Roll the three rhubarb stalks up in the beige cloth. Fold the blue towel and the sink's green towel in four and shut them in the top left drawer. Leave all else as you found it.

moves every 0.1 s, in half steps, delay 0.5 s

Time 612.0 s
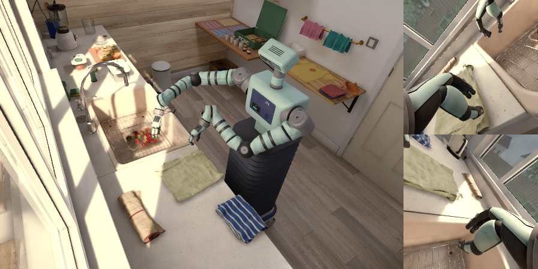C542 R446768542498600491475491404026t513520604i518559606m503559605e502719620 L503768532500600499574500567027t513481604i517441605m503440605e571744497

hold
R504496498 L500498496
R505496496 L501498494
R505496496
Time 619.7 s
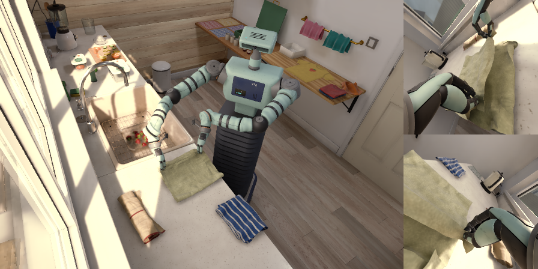C542 R462771483504600491539490408000t514537602i518548605m504545604e470721576 L512771515499600494518506598000t514463602i518452605m503455603e588720518

hold
R503496503 Lm501503499
Ri499487495m500496498 L503496503
L504496505
Rt501515493
Ri498487494
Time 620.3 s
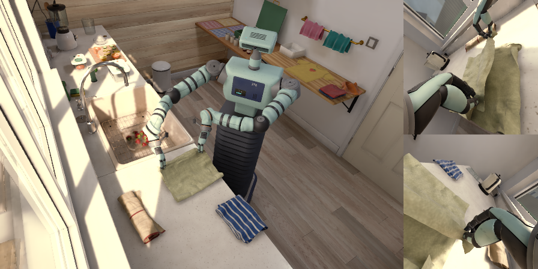C542 R462769482504599490538489408000t514537603i518548605m504544604e470721576 L513769514499600493518507598000t514463603i517452605m503455603e589719517

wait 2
R508472499496502502500 L509472496498500501500
R513444494492504501500 L514446492496500502500
R517430493489506500500 L519432489
R518424490487506501500 L520424487496502500500
R519418489487506501500 L521420484494502501500
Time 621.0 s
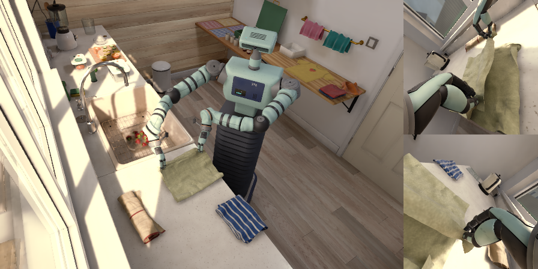C542 R462769482504599490538489408000t514537603i519547605m503544604e470721576 L513769514499600493518507598000t514463603i517452605m504455604e589719517

R519414489487506501500 L521414484
R519410489487506501500e491462504 L521410484496500500500
R518408490486506502500e492460501 L522408486494502501500
R516408491487504499500e496464500 L519408489494502501500
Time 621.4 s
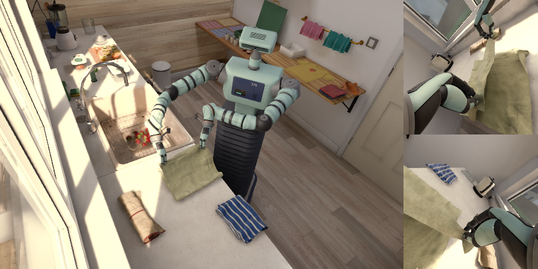C542 R465756480503598483535483408000t514537603i519547605m503544604e466716580 L516756512498600490519510598000t514463603i517452605m504455604e592712513

R517408493487504499500 L518408492496502500500i499514495
R514408496489504500500 L517410495496502500500
R512410502491502499500 L513412499496500502500
R509412505493500499500 L511412504496500502500i500514494
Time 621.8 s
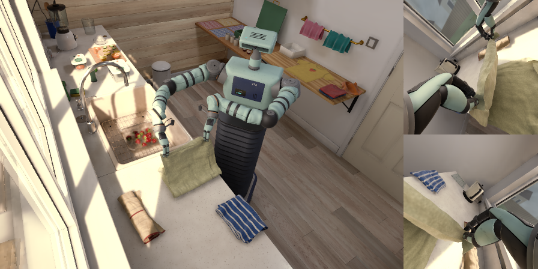C542 R468737477500596473531474408000t514537603i519547605m503544604e464708582 L520737508497599487520514597000t514463603i517452605m504455604e596700508

R506412508493500499500 L507412510496502500500m500504498e506430513
R502410514495500498500 L504408514496502500500e502426521
R500406520495500498500 L503406518496502502500e499438522
R499406522495500498500 L501406522496502502500
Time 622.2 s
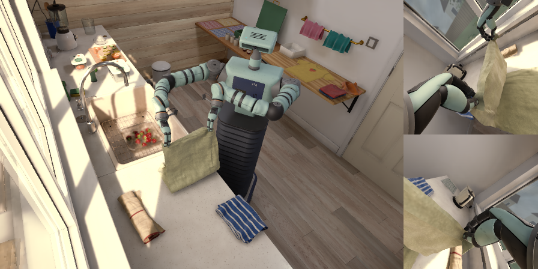C542 R471717475500594465528466410000t514537603i519547605m503544604e463700582 L523717506496599483521517596000t514463603i516452605m504455604e598686508

R495400524495500498500 L499402522496502502500
R497406528495500498500 L498406527496502502500e498434540
R495404528495500498500 L498404527496502500500
R493406529 L497406529496502502500
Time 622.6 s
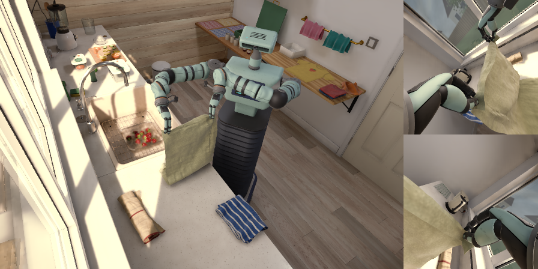C542 R471698478502592461528462412000t514537603i519547605m503544604e463692583 L523698509496598480522520595000t514463603i517452605m504456604e599671512

R494408531496498500500 L497408529496502502500
R495412528495500498500 L497414528496502502500
R494418527497500497500 L496420526496502502500e481474543
R493424525497500499500 L497424523496502502500e479480542
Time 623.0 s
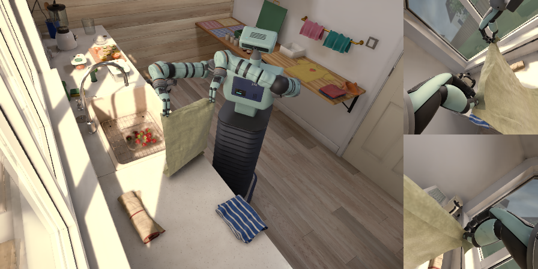C542 R469677483503590457527458413000t514537603i519547605m503544604e463683585 L522676514495597478524523594000t514463603i517452605m504456604e598656520

R494430522497500499500 L497430523496502502500e481482541
R498438520497500499500 L500440520e482486538
R499448518 L500450515496500502500
R502470510498500501500 L501470508
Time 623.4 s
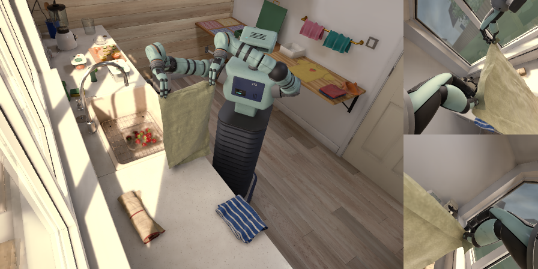C542 R467657489505589455527455415000t514537603i519547605m503544604e466674585 L520657520494597476525525594000t514463603i517452605m504456604e596647531

R503488503
hold
hold
hold
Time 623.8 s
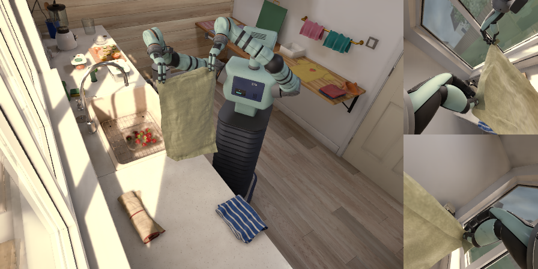C542 R466644494506588453527454416000t514537603i519547605m503544604e470666584 L519644524493596474526527593000t514463603i517452605m504456604e592643540

hold
L506496504
hold
hold
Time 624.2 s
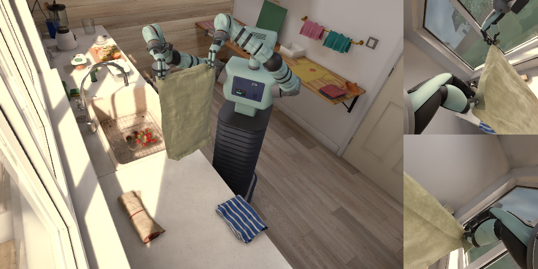C542 R465643494506588453527453416000t514537603i519547605m503544604e470665583 L518643524493596474525527593000t514463603i517452605m504456604e592643541

hold
hold
L505498502
hold
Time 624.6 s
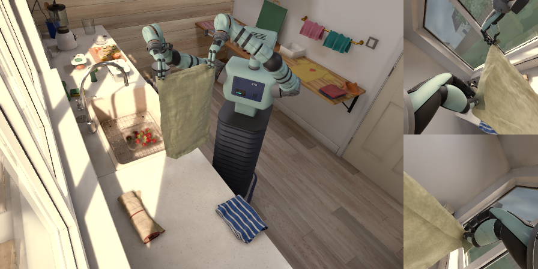C542 R465643494506588453527453416000t514537603i519547605m503544604e470665583 L518643524493596473525528593000t514463603i517452605m504456604e592643541

hold
hold
hold
hold
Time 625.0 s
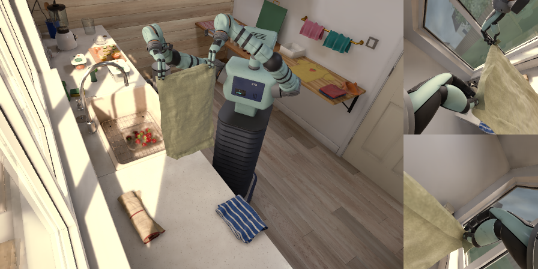C542 R465643494506588453527453416000t514537603i519547605m503544604e470665583 L518643524493596473525528593000t514463603i517452605m504456604e592643541

hold
hold
hold
hold
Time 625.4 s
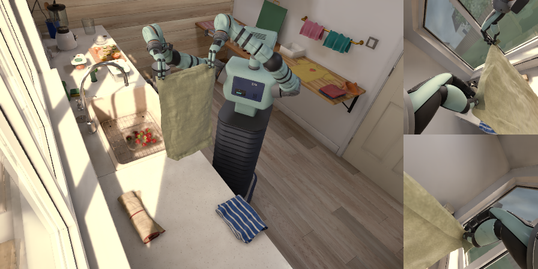C542 R465643494506588453527453416000t514537603i519547605m503544604e470665583 L518643524493596473525528593000t514463603i517452605m504456604e592643541

hold
hold
hold
hold
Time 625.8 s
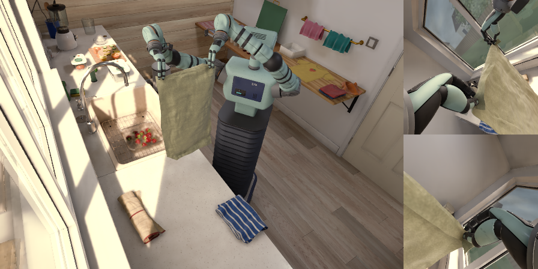C542 R465643494506588453527453416000t514537603i519547605m503544604e470665583 L518643524493596473525528593000t514463603i517452605m504456604e592643541

hold
hold
hold
hold
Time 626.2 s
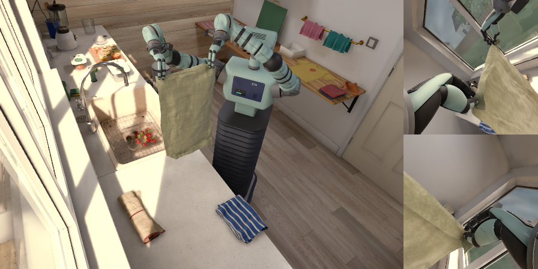C542 R465643494506588453527453416000t514537603i519547605m503544604e470665583 L518643524493596473525528593000t514463603i517452605m504456604e592643541

hold
hold
hold
hold
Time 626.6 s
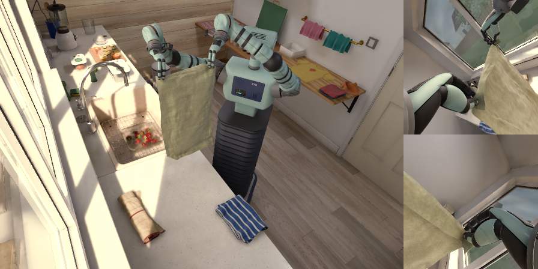C542 R465643494506588453527453416000t514537603i519547605m503544604e470665583 L518643524493596473525528593000t514463603i517452605m504456604e592643541

hold
hold
hold
Le502496504
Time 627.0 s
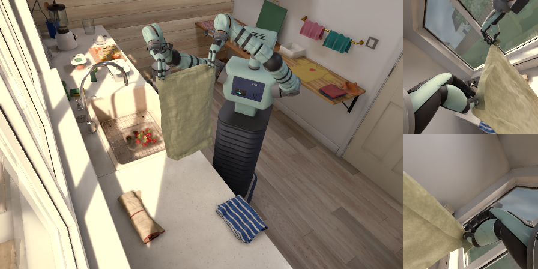C542 R465643494506588453527453416000t514537603i519547605m503544604e470665583 L518643524493596473525528593000t514463603i517452605m504456604e592643541

Le508486509
Le513480516
Le514478518
R496498511498502501500 L498498510502504506500
R483500521499504503500 L487500521505508511500
